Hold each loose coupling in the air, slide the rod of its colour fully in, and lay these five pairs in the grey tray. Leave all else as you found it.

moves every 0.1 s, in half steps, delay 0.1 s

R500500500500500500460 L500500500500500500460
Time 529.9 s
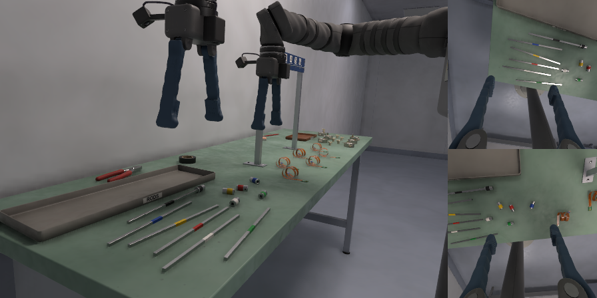C510 R527524462500600500546500589124e591459516 L486515382500600500545500589124e493459299

R500504496498490501460 L509504507502508499460
R498510488496474501460 L522512517502520499460
R496522478493452505460 L540530532506542498500
R495534470492430507460 L555546543508564499460
R495548464489410511460 L569566553513586499460
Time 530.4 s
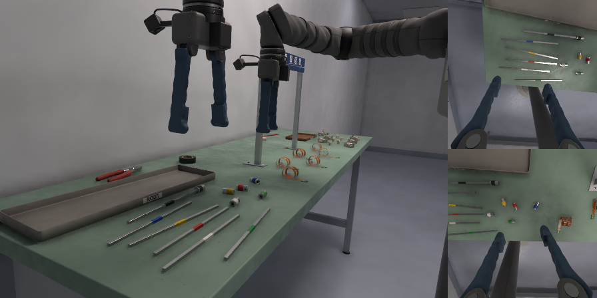C510 R527527460499600497529503596077e591462516 L490518385501600502558498581085e492461301

R494556462488396513461 L578580560515602501460
R493564460487388518500e512604493 L581592561518610502460e502612533
R493568460489384521500 L579600562519614504475e511624534
R494574462490382525500 L576604559522614507500e521630528
R495578464492382529500 L573608556523612509500e531630525
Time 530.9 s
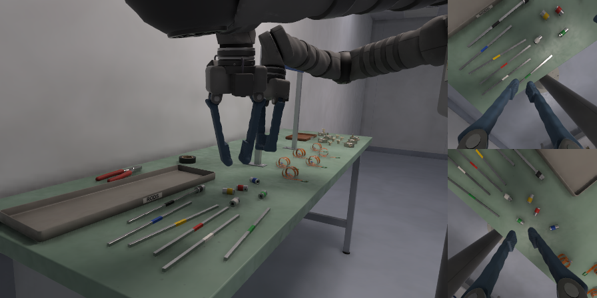C510 R526539451494599486453510588028e592480515 L506536398505599511598493518017e492480308

R494578468493396526500 L563602547521596509500
R496572474494418524500 L548590535516572509500
R495560482497446516500 L530568523511544507500
R498544490 L516546513
R498526494500490504500 L507526506
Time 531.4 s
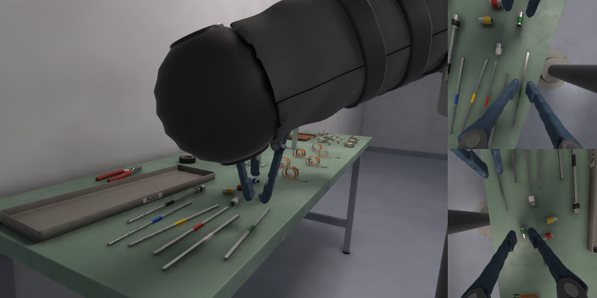C510 R525554446491597477409501542028e597499511 L517555406508598519592500461017e498502312

R501512497
L502506499500500500500
hold
L500500500
hold
hold
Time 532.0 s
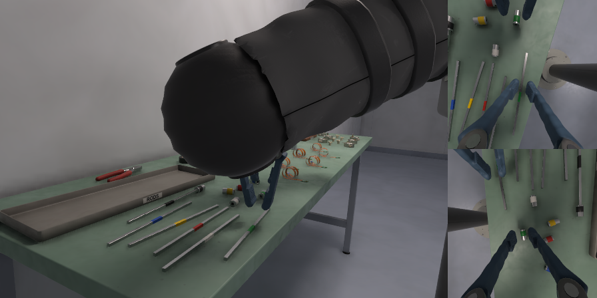C510 R525556445490597476408500540028e598502510 L518558406508598519592500460017e499505312

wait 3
R500522500 L500522500
R498542501 L502542499
R499554498 L502552499
R498548501 L502546499
R500534500 L500534500
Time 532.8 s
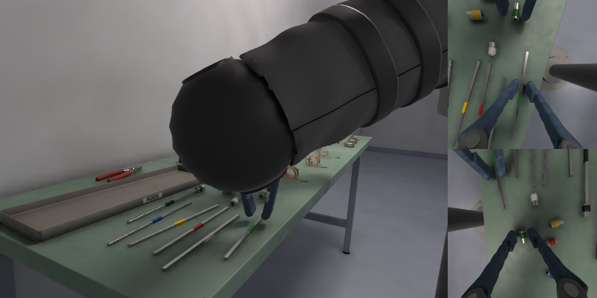C510 R524563445490597476408501540028e599505509 L518564406508598519592500460017e501508312

R500520500 L500522500
hold
hold
hold
R500502500500502500472 L500506500500500500492
L500506500500500500492
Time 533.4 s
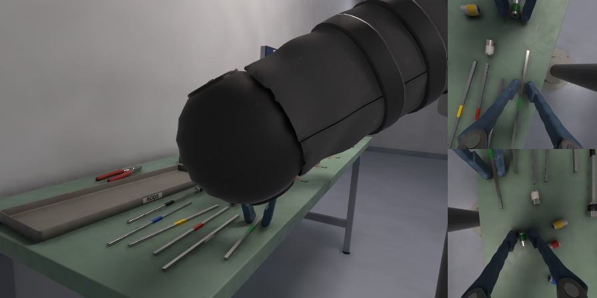C510 R524566445490597476408500540027e600507508 L518567407508598519592500460017e502510311

L500506500500500500492
hold
L498506501500500500495
hold
hold
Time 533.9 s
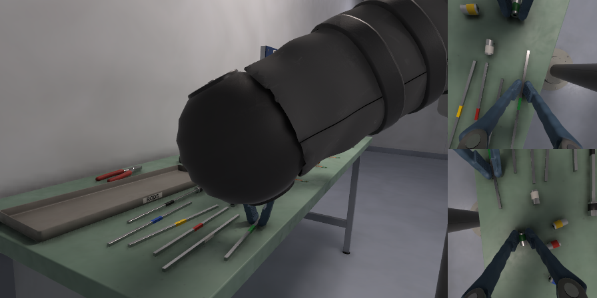C510 R524566445490597476409500541015e600507508 L518567406508598519592500460005e502510312

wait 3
R500496500 L498500501
R500492500 L498494501
R500484500 L497482503
R500478500 L495472504e493490505
R498470501 L490462508500502500500
R498466501 L485458512
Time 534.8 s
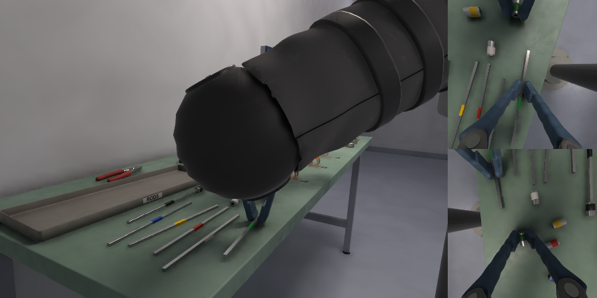C510 R524564445490597476409500541015e599506509 L518565407508598519592500460005e501509312

R497464499500502500500 L479454519500506500500
R497466497500504500500 L471454524500510500500
R497464497500508500500 L464454535500518500500
R496466495500512500500 L457456544500522500500
R494470496500514500500 L462464551500520500500
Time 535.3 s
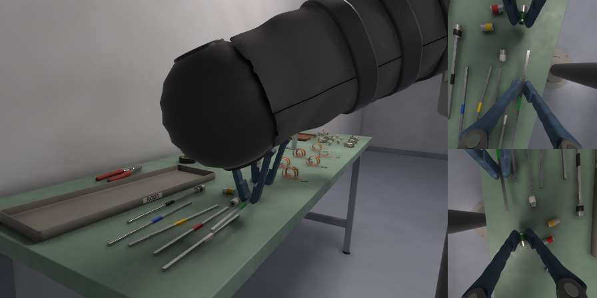C510 R524557445489597477410500543015e598502510 L513556411509598519589500455005e498503317

R494476496500514500500 L469474548500516500500
R494480496499514498500 L483484539
R494482496499516498500 L494490528
R497486497
R499494498500506500500
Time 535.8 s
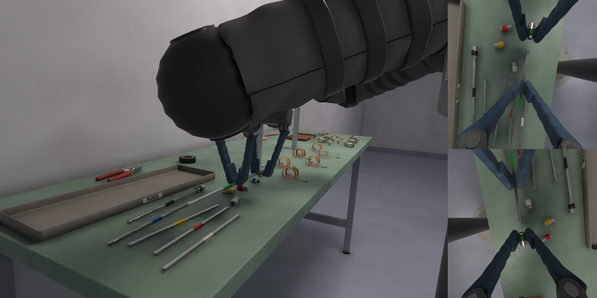C510 R523552444487597478415500552015e596498511 L507550420512598517584500445005e495500326

R500498500 L501500502
hold
hold
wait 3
R495496491
R487494483503500501500
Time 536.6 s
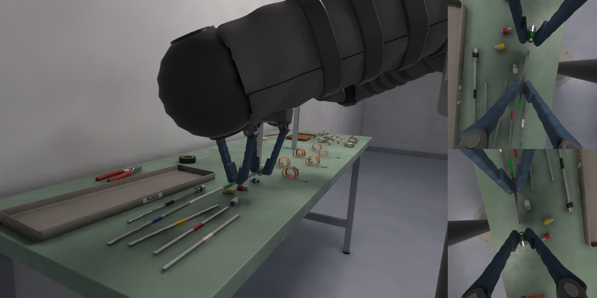C510 R522551444486597478416500554015e595498511 L508550421511598518584500446005e495500327

R486494480
R487496482
R489498483e482506486
R489500483
hold
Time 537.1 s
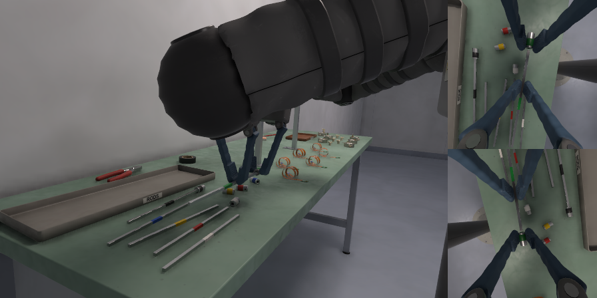C510 R520550440486597479416499554015e591498509 L508550421511598518584500446005e495500327

R495500493
hold
hold
L504500505
L509500512500502500500
L510500515
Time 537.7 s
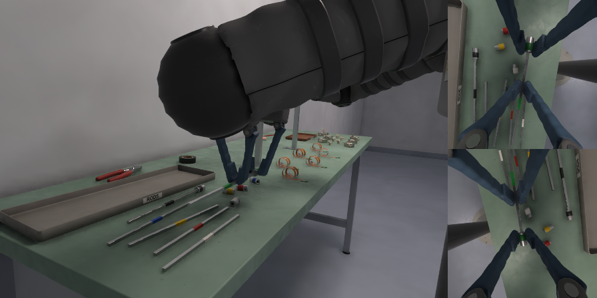C510 R519550439486597479416499554015e590498507 L507550421511598518584500446005e495500327

L510498515
R499500498 L509498514
R499500498500500500500 L509498512
Le503508507
hold
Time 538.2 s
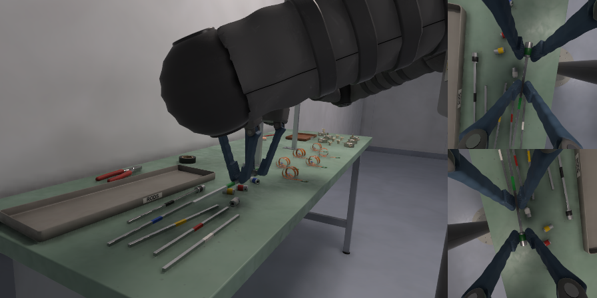C510 R519550439486597480416499555015e590498507 L509550423511598517584500445005e495500330

hold
hold
L502500499
L498500494
hold
